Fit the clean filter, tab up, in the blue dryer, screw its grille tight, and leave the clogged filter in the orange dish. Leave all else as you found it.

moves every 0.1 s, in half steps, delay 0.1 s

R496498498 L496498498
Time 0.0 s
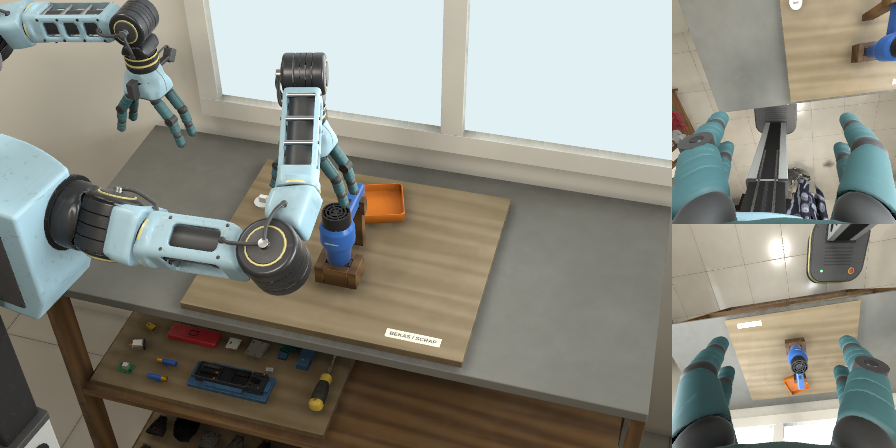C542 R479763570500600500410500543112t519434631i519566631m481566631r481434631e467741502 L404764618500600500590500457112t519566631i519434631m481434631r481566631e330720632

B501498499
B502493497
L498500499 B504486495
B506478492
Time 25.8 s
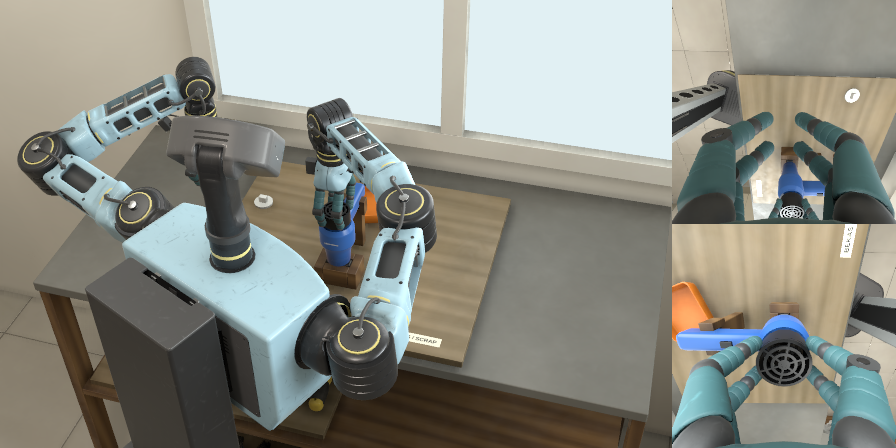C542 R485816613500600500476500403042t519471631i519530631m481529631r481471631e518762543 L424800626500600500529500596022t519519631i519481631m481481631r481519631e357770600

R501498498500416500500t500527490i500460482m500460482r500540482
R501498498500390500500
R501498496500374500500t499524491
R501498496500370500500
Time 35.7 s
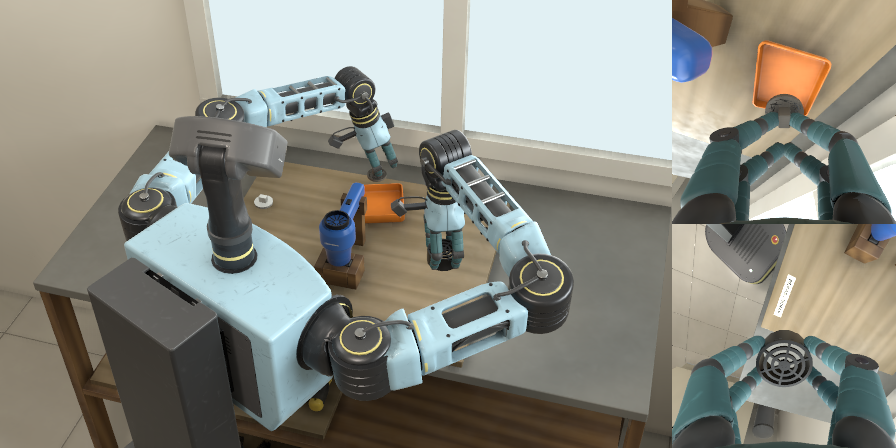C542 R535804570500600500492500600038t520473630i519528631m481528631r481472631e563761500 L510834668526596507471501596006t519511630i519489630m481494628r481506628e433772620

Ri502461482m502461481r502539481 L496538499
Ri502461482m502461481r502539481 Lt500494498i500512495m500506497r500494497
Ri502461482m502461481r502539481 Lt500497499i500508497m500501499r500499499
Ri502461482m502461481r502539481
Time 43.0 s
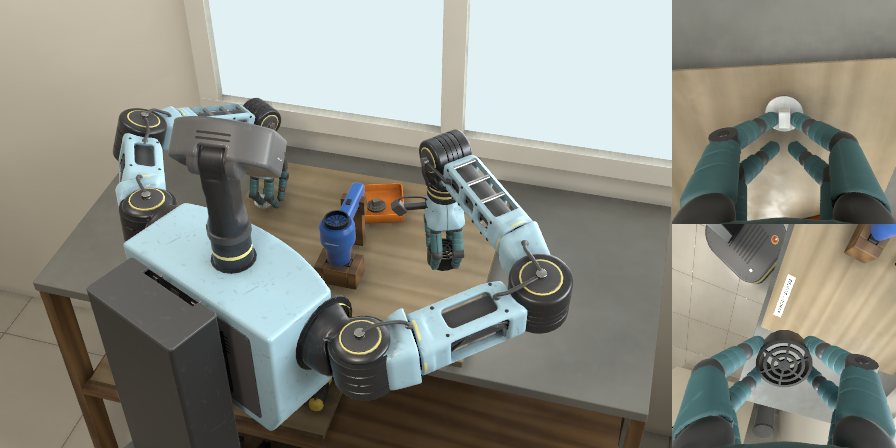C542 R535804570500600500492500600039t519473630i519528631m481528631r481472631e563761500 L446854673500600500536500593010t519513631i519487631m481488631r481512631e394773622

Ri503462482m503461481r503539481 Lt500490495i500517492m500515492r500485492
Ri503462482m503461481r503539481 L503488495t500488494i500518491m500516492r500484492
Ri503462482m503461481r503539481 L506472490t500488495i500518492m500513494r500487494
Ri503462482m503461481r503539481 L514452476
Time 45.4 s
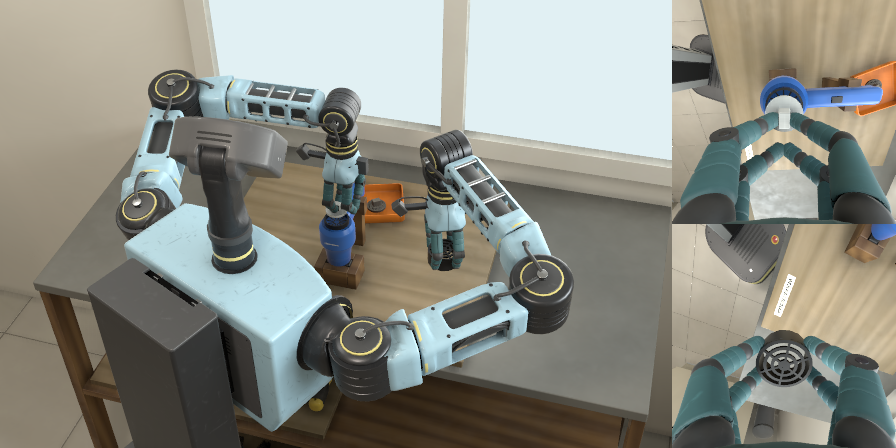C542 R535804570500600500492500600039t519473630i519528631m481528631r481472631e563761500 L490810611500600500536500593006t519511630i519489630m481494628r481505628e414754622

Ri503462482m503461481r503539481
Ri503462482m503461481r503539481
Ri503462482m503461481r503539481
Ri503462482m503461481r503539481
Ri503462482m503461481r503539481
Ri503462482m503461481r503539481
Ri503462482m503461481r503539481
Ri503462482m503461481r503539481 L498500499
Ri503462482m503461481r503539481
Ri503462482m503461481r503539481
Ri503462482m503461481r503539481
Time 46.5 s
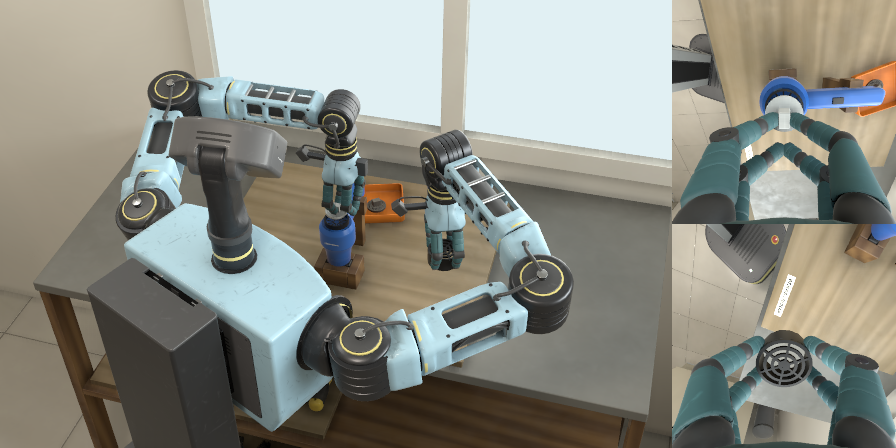C542 R535804570500600500492500600039t519473630i519528631m481528631r481472631e563761500 L490811611500600500536500593006t519511630i519489630m481494628r481505628e414754622

Ri503462482m503461481r503539481
Ri503462482m503461481r503539481
Ri503462482m503461481r503539481 L498500499
Ri503462482m503461481r503539481 L498510499498500501500
Ri503462482m503461481r503539481 L498520499
Ri503462482m503461481r503539481 L499524498498500501500
Ri503462482m503461481r503539481 L499522498
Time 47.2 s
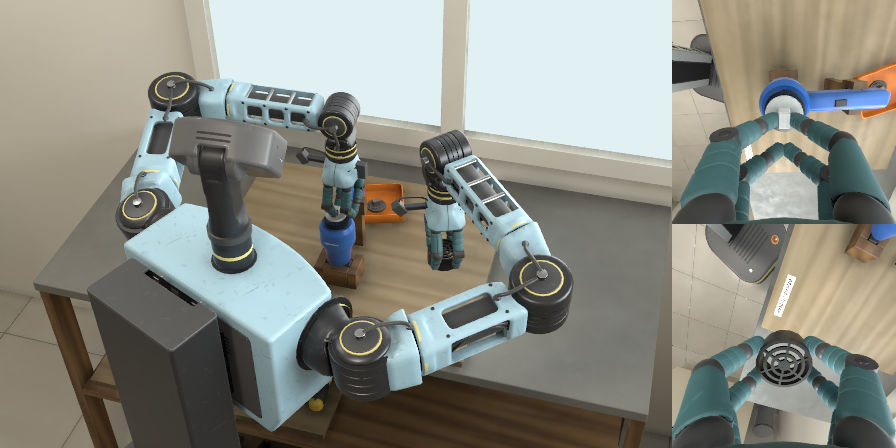C542 R535804570500600500492500600039t519473630i519528631m481528631r481472631e563761500 L490813611500600499536501593006t519511630i519489630m481494628r481505628e414755622

Ri503462482m503461481r503539481 L499518498
Ri503462482m503461481r503539481 L499516498
Ri503462482m503461481r503539481 L498510499
Ri503462482m503461481r503539481
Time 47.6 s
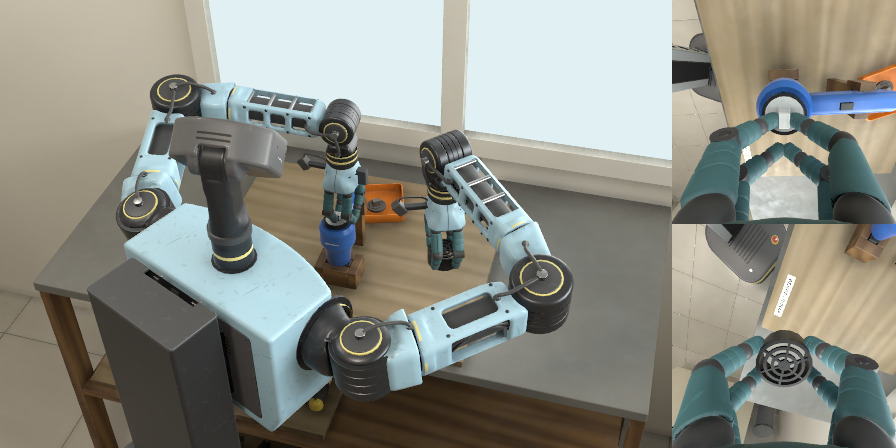C542 R535804570500600500492500600039t519473630i519528631m481528631r481472631e563761500 L490817611500600499536501593006t519511630i519489630m481494628r481505628e414757623

Ri503462482m503461481r503539481
Ri503462483m503461482r503539481 L499500498
Ri503462483m503461482r503539481
Ri503462482m503461481r503539481
Ri503462482m503461481r503539481
Ri503462483m503461481r503539481 Lt500494498i500510496m500506497r500494497
Ri503462483m503461482r503539481 Lt500500501i500500501m500499500r500499500
Ri503462483m503461482r503539481 Lt500502500i500498500m500498500r500502500
Ri503462483m503461481r503539481 Lt500504500i500496500m500496500r500504500
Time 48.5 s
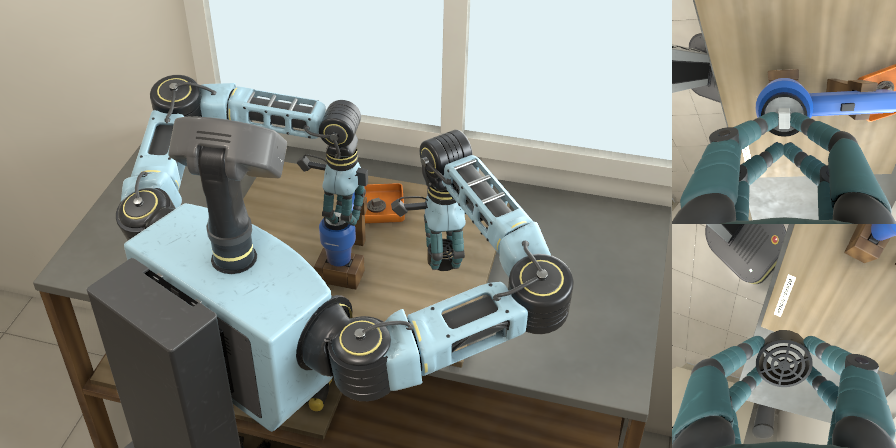C542 R535804570500600500492500600039t519473630i519528631m481528631r481472631e563761500 L490817612500600499536501593009t519512631i519488631m481493629r481506629e414757623

Ri503462483m503461481r503539481 L499494498r500504500
Ri503462483m503461481r503539481 L499480498
R487498499i503462483m503461481r503539481 L494462508i500498500m500496501r500504501
R468498502i503462483m503461481r503539481 L486450526t500501500i500498500m500495501r500506501
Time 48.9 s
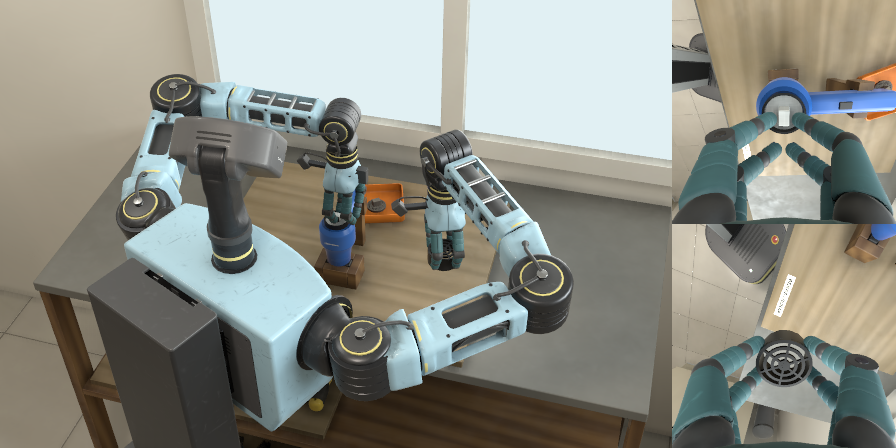C542 R535804570500600500492500600039t519473630i519528631m481528631r481472631e563762500 L490815612500600499536501593015t519516631i519485631m481490629r481510629e414757623

R439498512i503462483m503461481r503539481 L475448554t500501500m500494502r500506502
R411498523i503462483m503461481r503539481 L463456582m500495502r500505502
R394498538i503462483m503461481r503539481 L454468601t500501500i500499500r500504501
R387498550i503462483m503461481r503539481 L450478610m500498501
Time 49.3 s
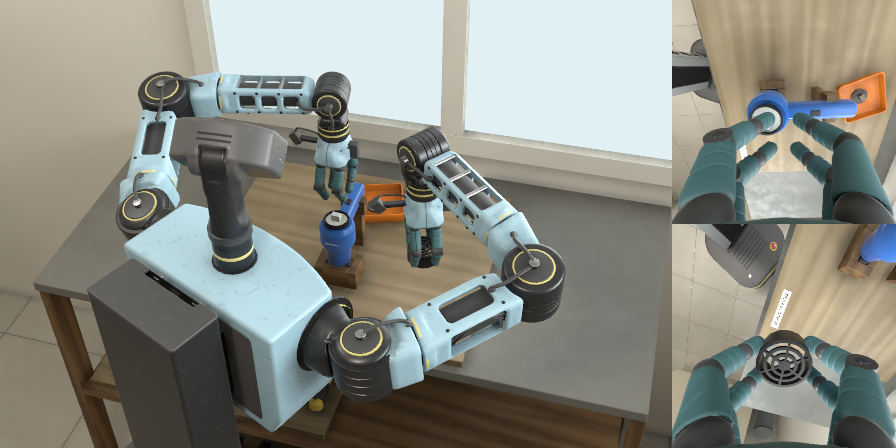C542 R523803572501600500492500600039t519473630i519528631m481528631r481472631e561761505 L485806622500600499536501593018t519517631i519483631m481484630r481516631e410755622

R388500562i503462483m503461481r503539481 L449482612e473498499
R394502571501500502500i503462483m503461481r503539481 L450486612502500501500m500499500
R403502579i503462483m503461481r503539481 L450486612
R411504587i503462483m503461481r503539481 L450490612
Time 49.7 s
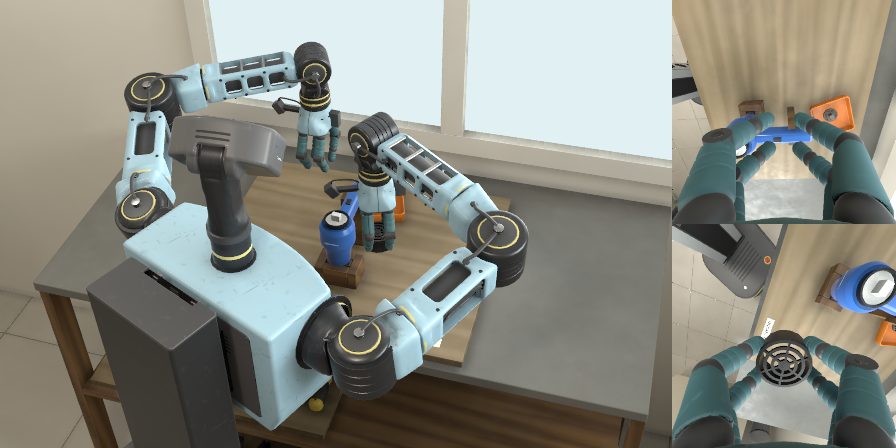C542 R501804586500600499492501600039t519473630i519528631m481528631r481472631e546759526 L475803646500600498536502593019t519517631i519482631m481483631r481518631e403755622

R422506597i503462483m503461481r503539481 L452490610
R432510604i503462483m503461481r503539481 L455492605
R445514599i503462483m503461481r503539481 L461494591
R462516584i503462483m503461481r503539481 L470496568
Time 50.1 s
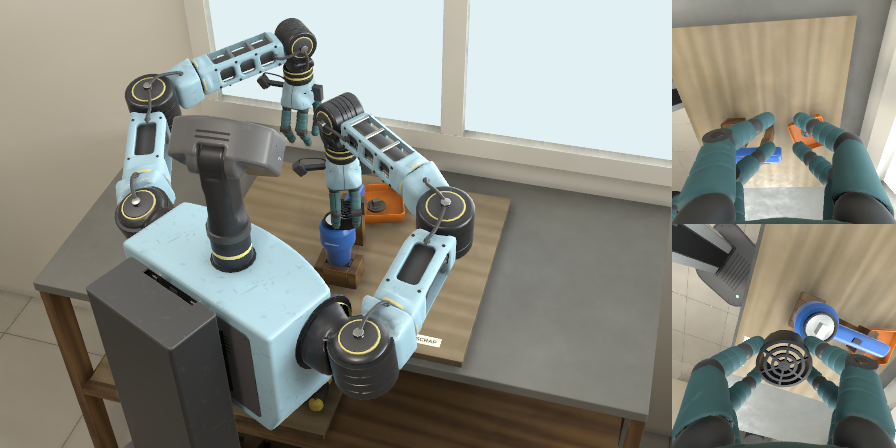C542 R489805603500600498492502600039t519473630i519528631m481528631r481472631e532759537 L468802664500600498536502593019t519517631i519482631m481483631r481518631e404756622

R478518559i503462483m503461481r503539481 L480496542
R492518531i503462483m503461481r503539481
R499516511i503462483m503461481r503539481
R502510501502500499500i503462483m503461481r503539481
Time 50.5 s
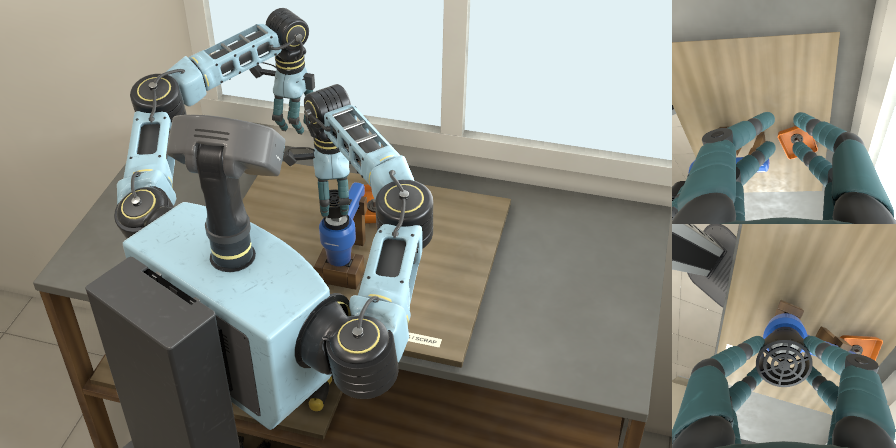C542 R485808613500600499492501600039t519473630i519528631m481528631r481472631e516760543 L464802671500600499536501593019t519517631i519482631m481483631r481518631e406756623

R503506497i503462483m503461481r503539481
Ri503462483m503461481r503539481 L499498498502500499500
Ri503462483m503461481r503539481
Ri503462483m503461481r503539481
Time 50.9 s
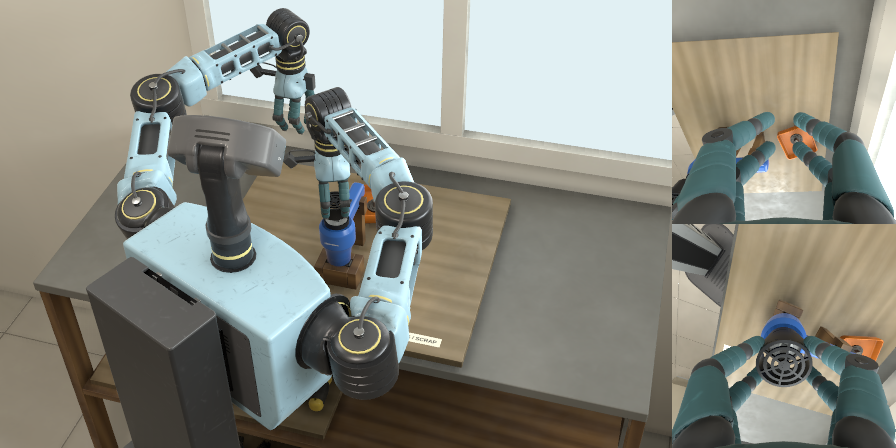C542 R485810613500600499492501600039t519473630i519528631m481528631r481472631e516761543 L464802672500600500536500593019t519517631i519482631m481483631r481518631e406756623

Ri503462483m503461481r503539481
Ri503462483m503461481r503539481
Ri503462483m503461481r503539481
Ri503462483m503461481r503539481
Ri503462483m503461481r503539481 L501498496
R500498494i503462483m503461481r503539481
Ri503462483m503461481r503539481
Ri503462483m503461481r503539481 L501498496
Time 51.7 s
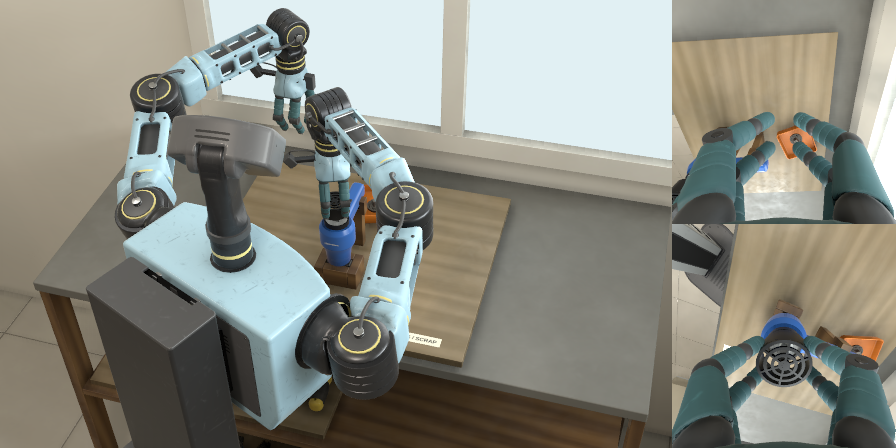C542 R485810613500600500492500600039t519473630i519528631m481528631r481472631e517761543 L464802672500600500536500593019t519517631i519482631m481483631r481518631e406756623

Ri503462483m503461481r503539481
Ri503462483m503461481r503539481
R499502496t498523493i503462483m503461481r503539481
R501510496i503462483m503461481r503539481
R501518496i503462483m503461481r503539481
R501522498i503462483m503461481r503539481
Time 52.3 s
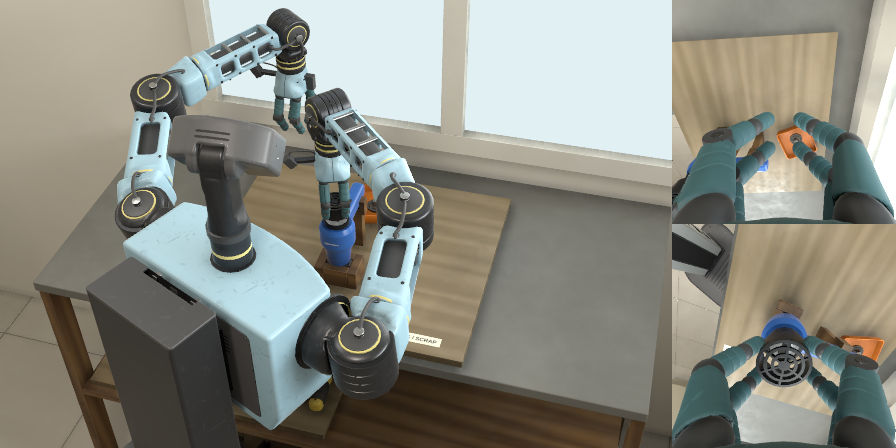C542 R485810613500600499492501600039t519473630i519528631m481528631r481472631e517761543 L464802671500600500536500593019t519517631i519482631m481483631r481518631e406756623

R501520498i503462482m503461481r503539480
R501518496i503462482m503461481r503539480
R501516496500502500500i503462483m503461481r503539481
R501510496500516500500i503462483m503461481r503539481
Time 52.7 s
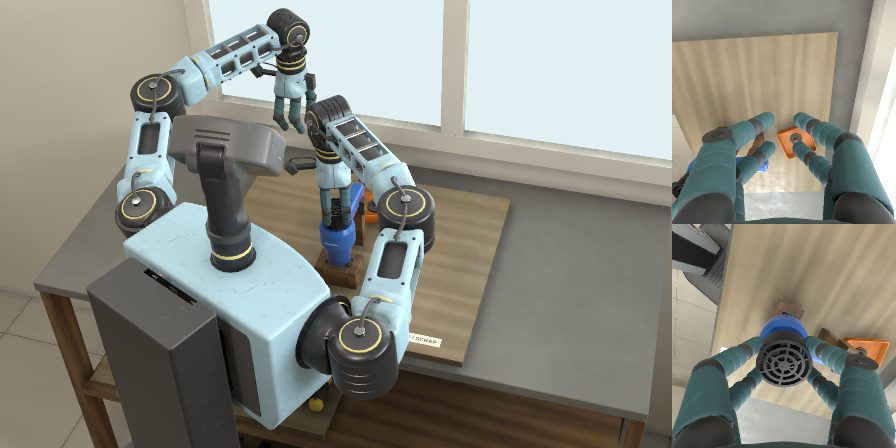C542 R485814613500600499492501600039t519473630i519528631m481528631r481472631e517763543 L465802671500600500536500593019t519517631i519482631m481483631r481518631e406756623

R501504496500534500500i503462483m503461481r503539481
R499502498500556500500i503462483m503461481r503539481
R501502498500576500500i503462483m503461481r503539481
R501502498500598500500i503462483m503461481r503539481
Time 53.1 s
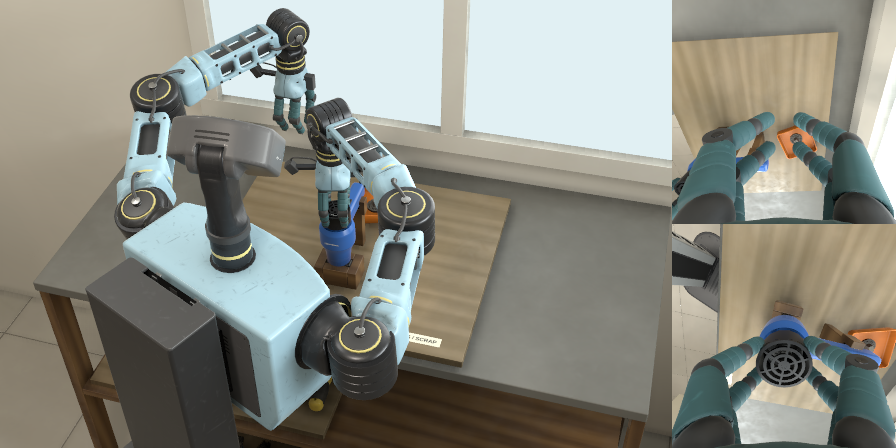C542 R485815613500600499516501599039t518473630i519528631m481528631r481472631e517764543 L464802671500600500536500593019t519517631i519482631m481483631r481518631e406756623

R501504498500614500500i503462483m503461481r503539481
R501504498500622500500i503462483m503461481r503539481
R501504496500626500500i503462483m503461481r503539481
R501502496500626500500i503462483m503461481r503539481
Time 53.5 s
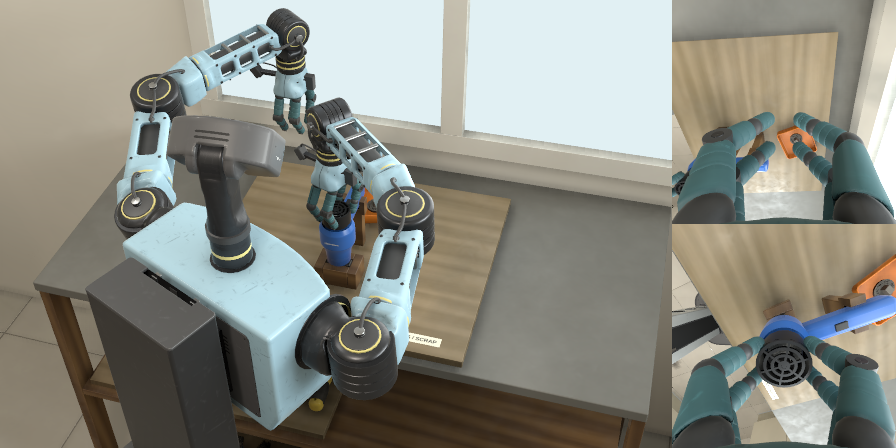C542 R485815613500600499569500572039t519473630i519528631m481528631r481472631e517764543 L464801671500600500536500593019t519517631i519482631m481483631r481518631e406756623

R501502498500626500500t499523492i503462483m503461481r503539481
R501504498500626500500i503462483m503461481r503539481
R501504496500626500500i503462483m503461481r503539481
R501504496500626500500i503462483m503461481r503539481
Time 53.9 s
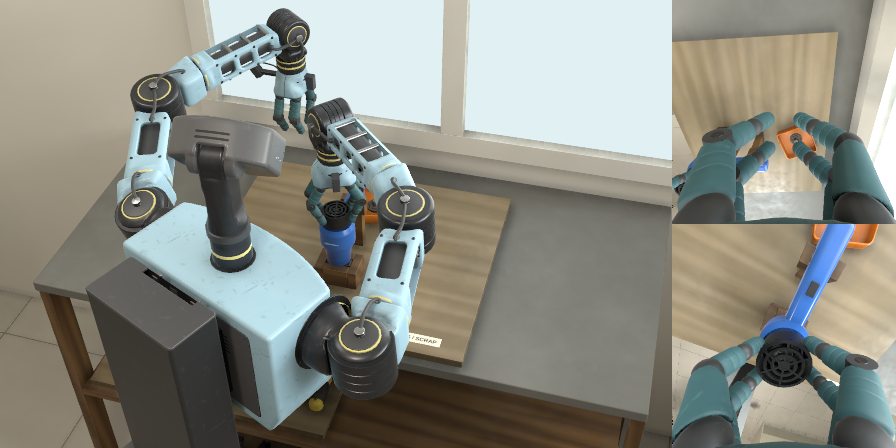C542 R486815613500600499600500502039t519473630i519528631m481528631r481472631e517763543 L464802671500600500536500593019t519517631i519482631m481483631r481518631e406756623

R501504496500626500500i503462483m503461481r503539481
R501504496500626500500i503462483m503461481r503539481
R501504496500628500500i503462483m503461481r503539481
R501504496500628500500i503462483m503461481r503539481
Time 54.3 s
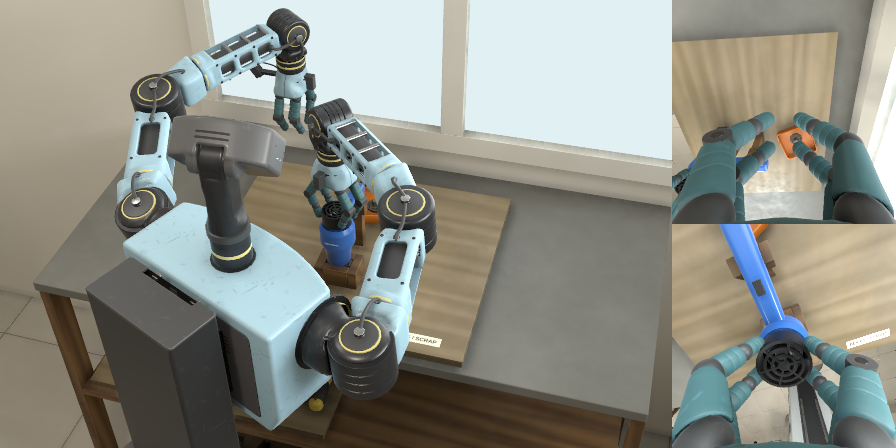C542 R486816613500600500565500424039t519473630i519528631m481528631r481472631e518763543 L465802671500600500536500593019t519517631i519482631m481483631r481518631e406756623

R501504496500626500500i503462483m503461481r503539481
R501504496500626500500i503462483m503461481r503539481
R501504496500626500500i503462483m503461481r503539481
R499504496500626500500i503462483m503461481r503539481
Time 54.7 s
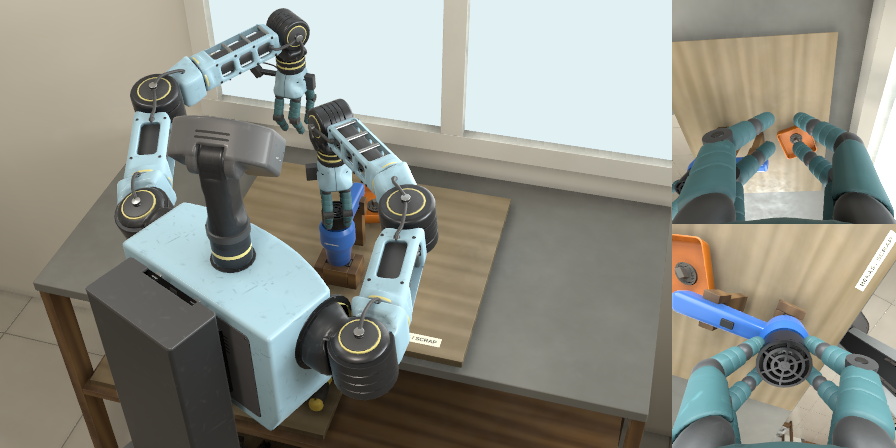C542 R486816613500600500502500400039t519473630i519528631m481528631r481472631e518762543 L464802671500600500536500593019t519517631i519482631m481483631r481518631e406756623

R499504496500626500500i503462483m503461481r503539481
R499504496500626500500i503462483m503461481r503539481
R499504496500626500500i503462483m503461481r503539481
R499504496500626500500i503462483m503461481r503539481
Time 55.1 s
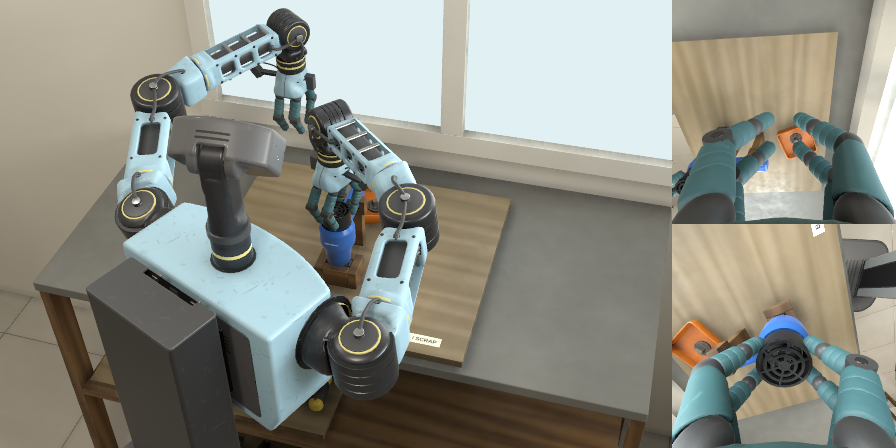C542 R486816613500600500424500435039t519473630i519528631m481528631r481472631e518761543 L465801671500600500536500593019t519517631i519482631m481483631r481518631e406756623

R499504496500626500500i503462483m502461481r502539481
R499504496500626500500i503462483m502461481r502539481
R499504498500626500500i503462483m502461481r502539481
R499504498500628500500i502462483m502461481r502539481
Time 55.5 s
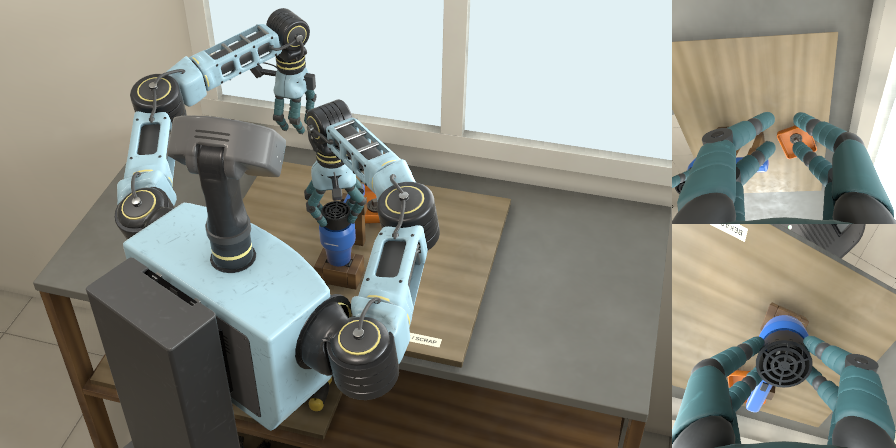C542 R486816613500600500400500508039t519473630i519528631m481528631r481472631e518761543 L465801671500600500536500593019t519517631i519482631m481483631r481518631e406756623

R499504498500620500500i502462483m502461481r502539481
R499502498500582500500i502462483m502461481r502539481
R501502498500540500500i502462483m502461481r502539481
Ri502462483m502461481r502539481
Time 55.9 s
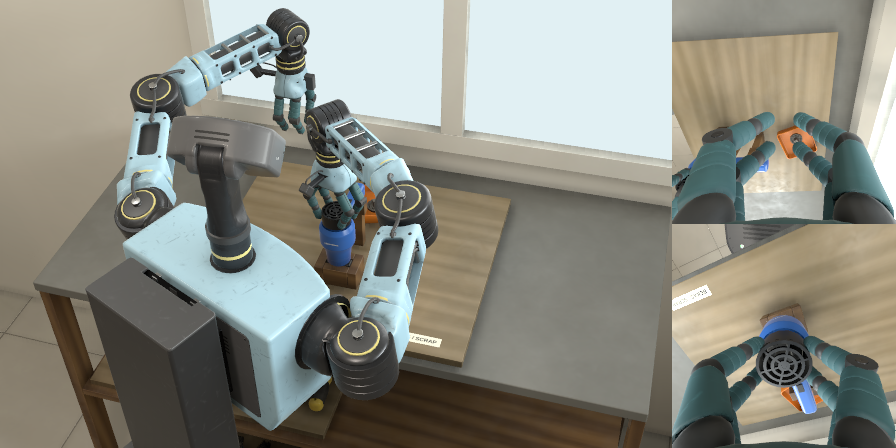C542 R485816613501600500423500564039t519473630i519528631m481528631r481472631e517760543 L464801671500600500536500593019t519517631i519482631m481483631r481518631e406756623

R501502496500504500500i502462483m502461481r502539481
Ri502462483m502461481r502539481
Ri502462483m502461481r502539481
Rt500518495i502470489m502469488r502531488
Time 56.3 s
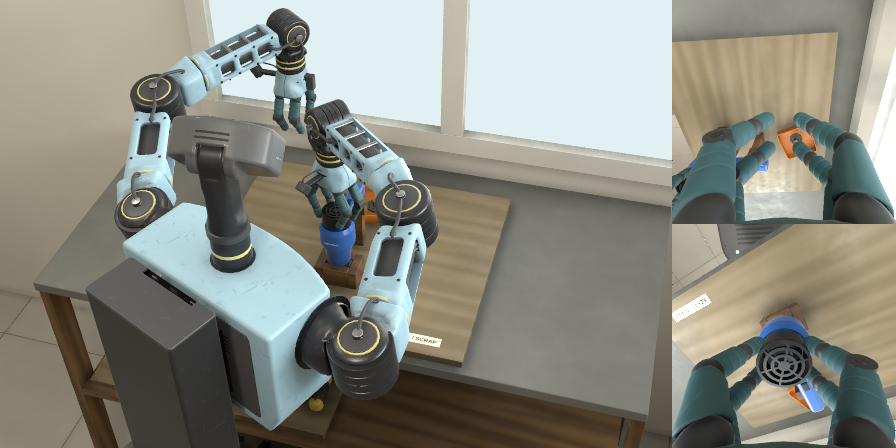C542 R485816613500600500427500568039t519473630i519528631m481529631r481472631e517760543 L464802671500600500536500593019t519517631i519482631m481483631r481518631e406756623

R501502498500498500500t500506499i501489498m501489498r501511498
Rt500499500i500501500m500501500r500499500
R501504496500494500500t499497500i500503500m500503500r500497500
R499504496500488500500t499496500i500504500m500505500r500496500
R499502496500466500500
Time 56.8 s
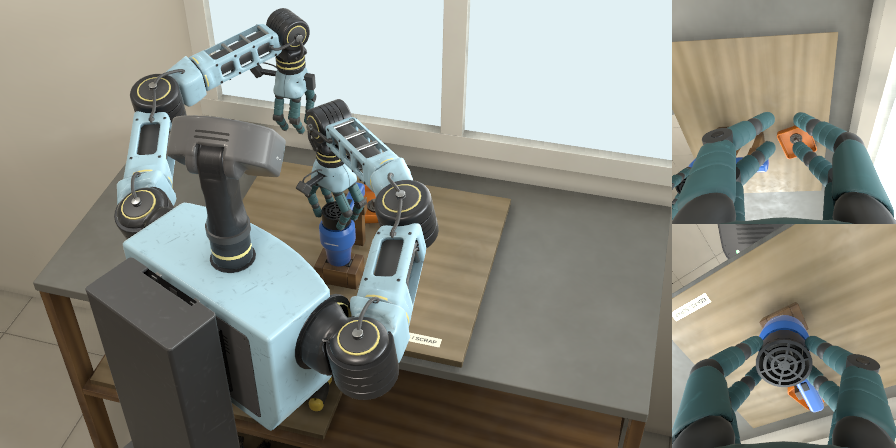C542 R485816613500600500426500567044t519470631i519530631m481531631r481469631e517760543 L464801671500600500536500593019t519517631i519482631m481483631r481518631e406756623

R501500498500442500500t500497500i500502500r500497500
R501498496500412500500i500502500m500501500r500499500
R501498496500390500500r500499500
R499498496500376500500t500499500r500499500
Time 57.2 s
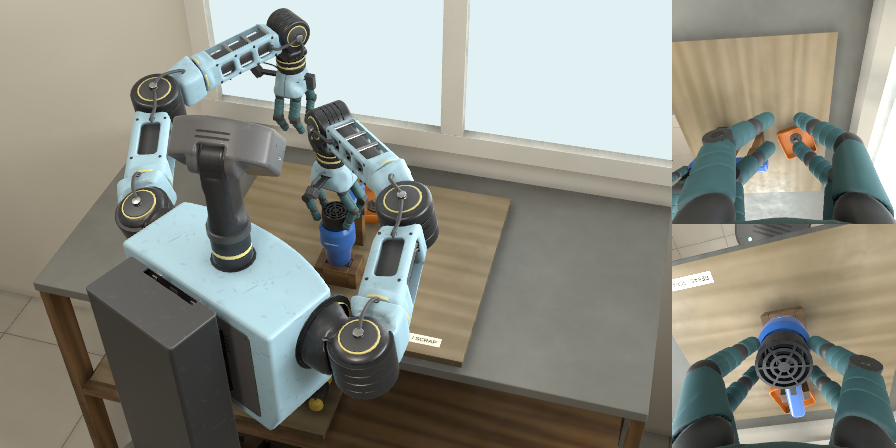C542 R486817613500600500405500531050t518467631i519533631m481534631r481466631e517761543 L464802671500600500536500593019t519517631i519482631m481483631r481518631e406756623

R499498496500372500500i500501500
R499498496500372500500
R501500496500372500500
R501500496500372500500m500501500
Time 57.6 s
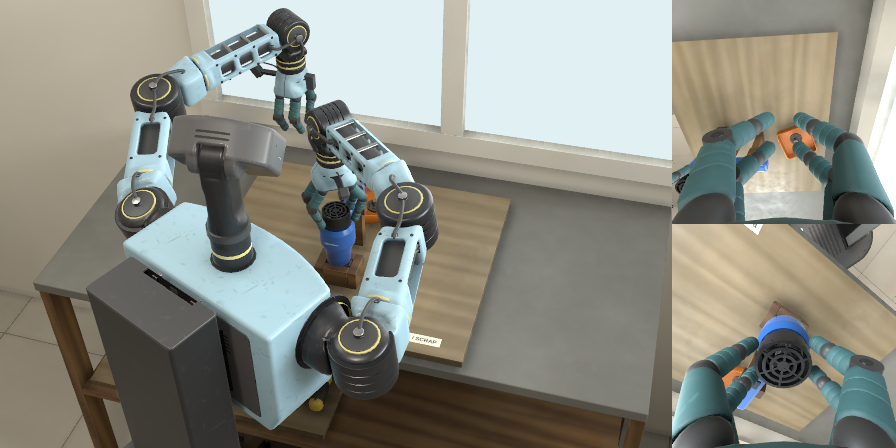C542 R485816613500600500411500454051t518466630i519534631m481534631r481466631e517761543 L464802671500600500536500593019t519517631i519482631m481483631r481518631e406756623

R501500496500372500500
R501498496500372500500
R501498496500372500500
R499498496502372501500
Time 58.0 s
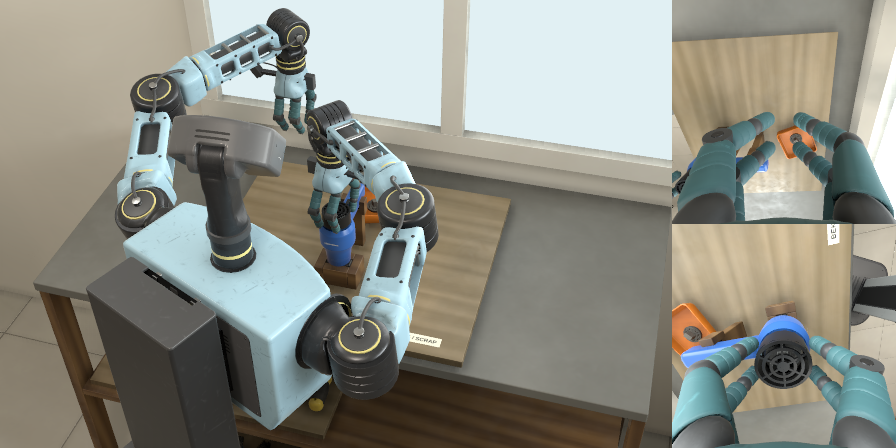C542 R486816613500600500472500404052t518466630i519534631m481534631r481466631e518762543 L465802671500600500536500593019t519517631i519482631m481483631r481518631e406756623

R499498496502372501500
R501498496500372500500
R501500498500372500500
R499500498500372500500
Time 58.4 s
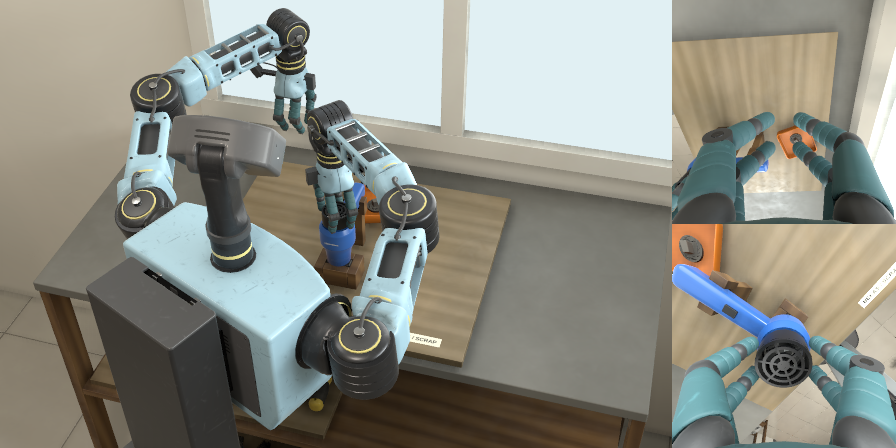C542 R485816613500600500541500409052t518466630i519534631m481535631r481466631e518763543 L465802671500600500536500593019t519517631i519482631m481483631r481518631e406756623

R499500496500372500500
R501498496502372499500
R501498496500378500500
R501498496501416502500
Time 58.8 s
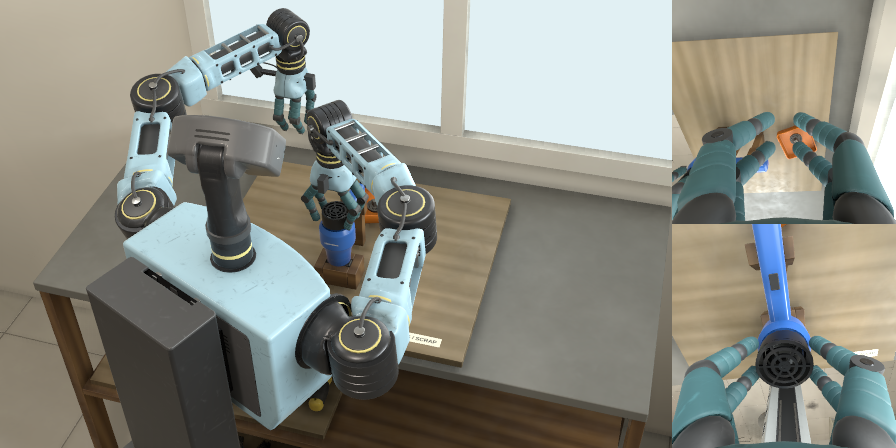C542 R485816613500600500597500476052t518466630i519534631m481535631r481466631e518763543 L464802671500600500536500593019t519517631i519482631m481483631r481518631e406756623

hold
R501500496500488500500
hold
hold
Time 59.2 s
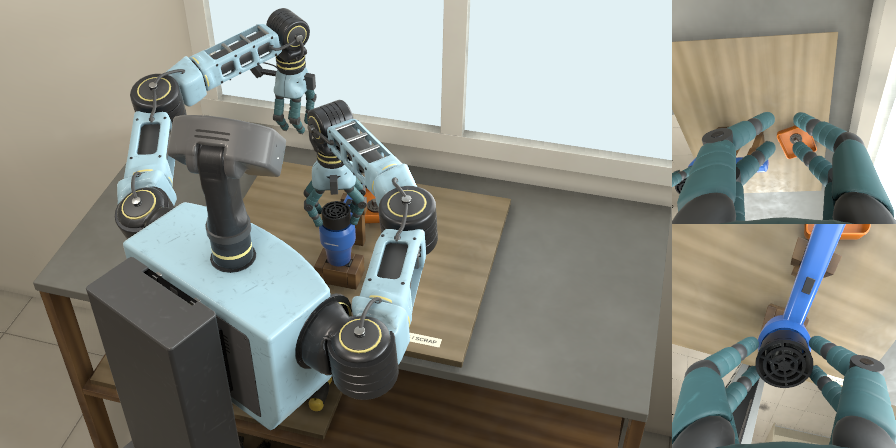C542 R486816613500600499600500504052t518466630i519534631m481535631r481466631e518763543 L465802671500600500536500593019t519517631i519482631m481483631r481518631e406756623

R499498496502502499500t500505500i500495500m500494500r500505500
R499498498502504499500m500490500
R499498498500506500500m500495500
R501498498500510500500t500499500i500495500m500501500r500505500
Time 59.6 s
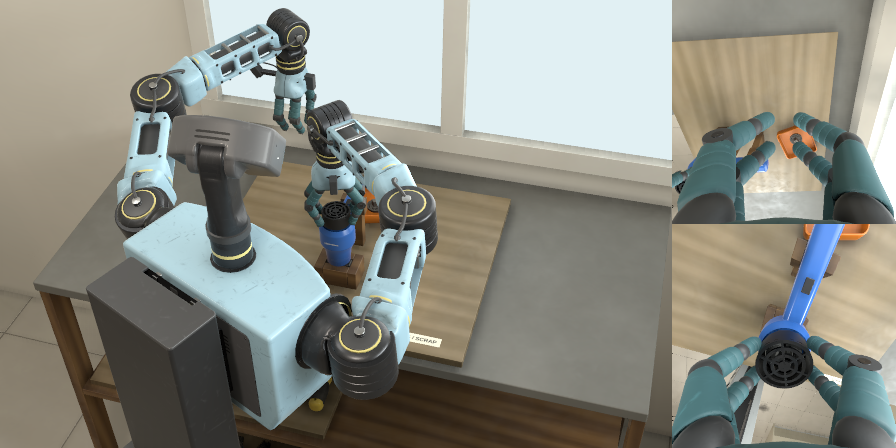C542 R485816613500600500600500503046t518469631i519531631m481530631r481469631e518763543 L465802671500600500536500593019t519517631i519482631m481483631r481518631e406756623

R499498496500528500500t500504500i500494499m500493499r500506499
R501500496500552500500t500515496i500478494m500476493r500522494
R501500496500584500500t500525492i500465486m500462485r500535486
R501500496500608500500t500527491i500461483m500459482r500539483
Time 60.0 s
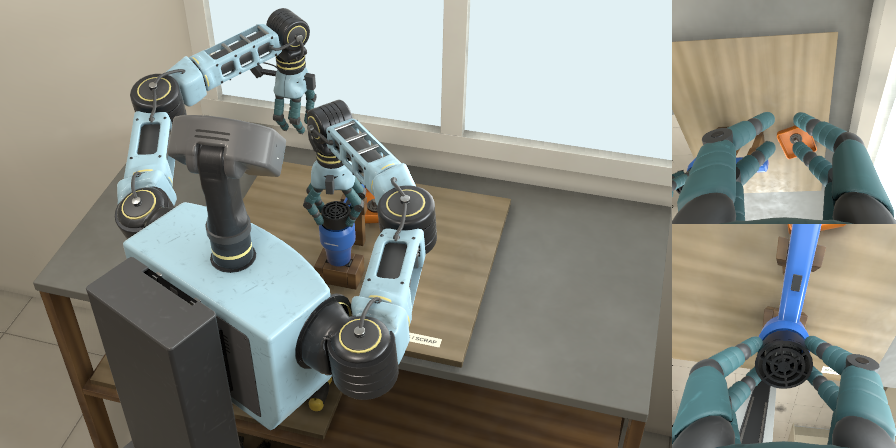C542 R486817613500600500598500481041t519471630i519529631m481529631r481471631e517763543 L464802671500600500536500593019t519517631i519482631m481483631r481518631e406756623

R499498496502624499500t500525491m500461482
R499498496502628499500
R499498496500630500500
R501498496500630500500i500462483
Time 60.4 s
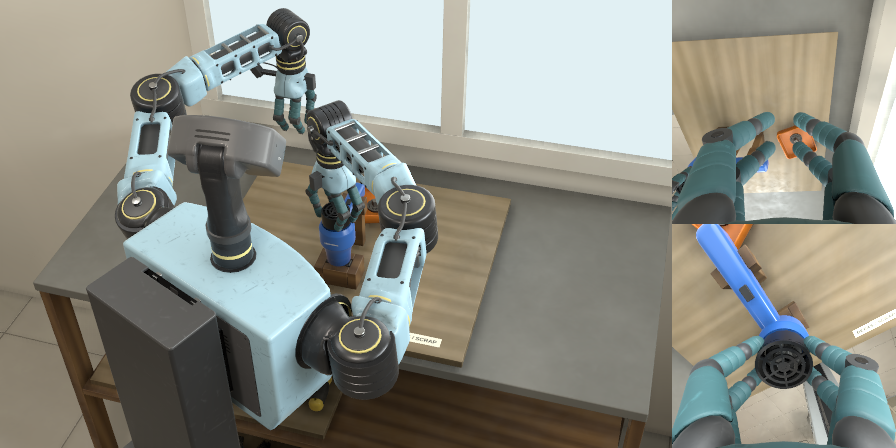C542 R485817613500600500549500413039t519472630i519528631m481528631r481472631e518763543 L465802671500600500536500593019t519517631i519482631m481483631r481518631e406756623

R501498496500630500500
R501498496502630499500
R501498496502630499500
R501498496500630500500
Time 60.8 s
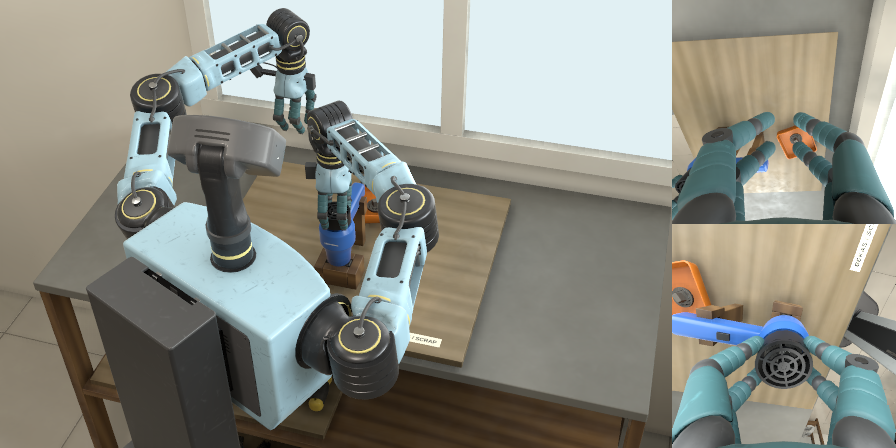C542 R485817613500600500479500402039t519472630i519528631m481528631r481472631e518762543 L464802671500600500536500593019t519517631i519482631m481483631r481518631e406756623

R501498498500630500500
R499498498500630500500
R499498496500630500500
R501498496500630500500
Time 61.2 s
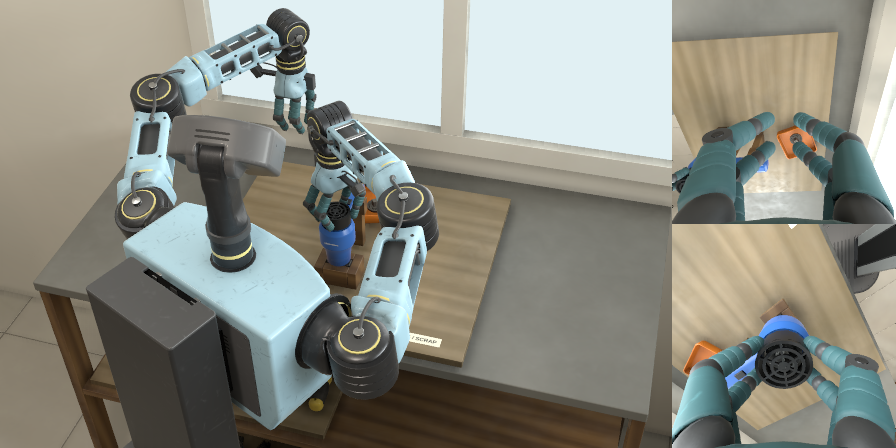C542 R485817613500600500410500457039t519473630i519528631m481528631r481472631e518761543 L464802671500600500536500593019t519517631i519482631m481483631r481518631e406756623

R501498496500630500500
R501498496500630500500
R501498496500630500500
R501498496500622500500
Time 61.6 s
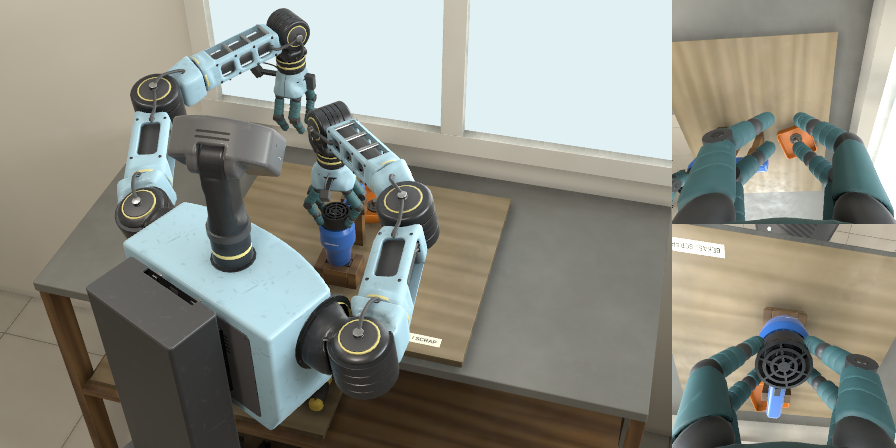C542 R485817613500600500407500537039t519473630i519528631m481528631r481472631e518760543 L465802671500600500536500593019t519517631i519482631m481483631r481518631e406756623

R501498496500584500500
hold
R499498496500512500500
hold
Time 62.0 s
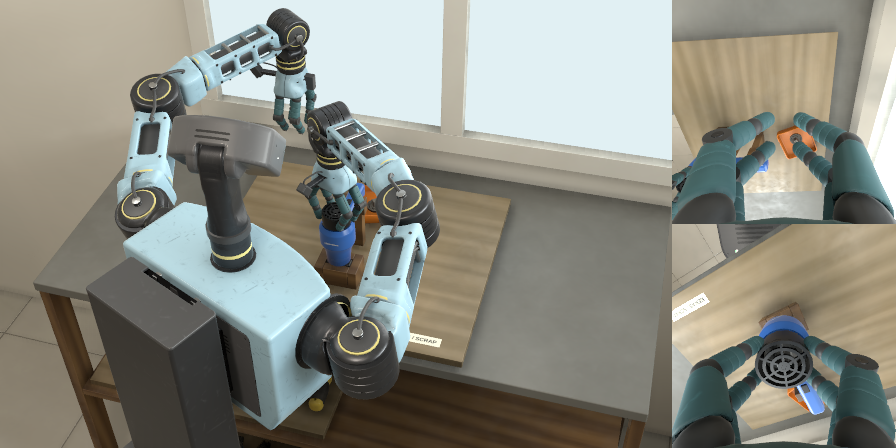C542 R486817613500600500426500568039t519473630i519528631m481528631r481472631e517760543 L465802671500600500536500593019t519517631i519482631m481483631r481518631e406756623

hold
R501498496500498500500t499518495i501470489m501469488r501530489
Rt500506499i500489498m500489498r500511498
R501498496500494500500t500499500i500501500m500501500r500499500
R499498496500488500500t500497500i500503500m500503500r500497500
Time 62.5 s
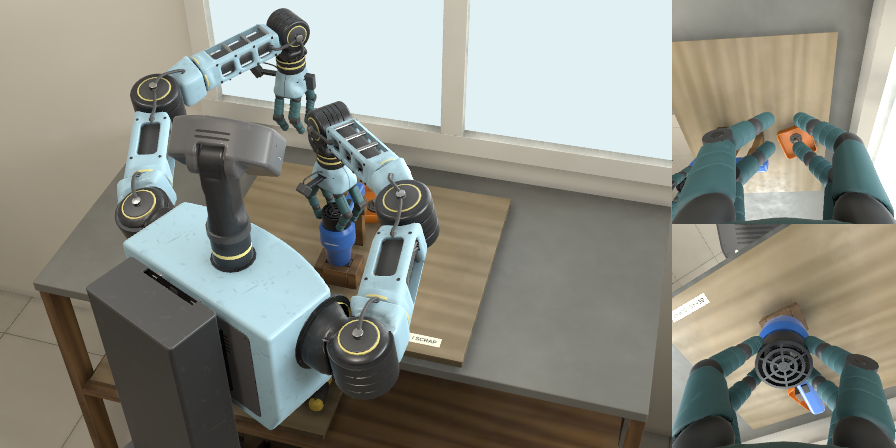C542 R486817613500600500426500568040t519472630i519528631m481528631r481472631e517760543 L465802671500600500536500593019t519517631i519482631m481483631r481518631e406756623

R499498496500466500500t500496500i500504500m500504500r500496500
R499498496500440500500
R501500496500410500500
R501500496500388500500
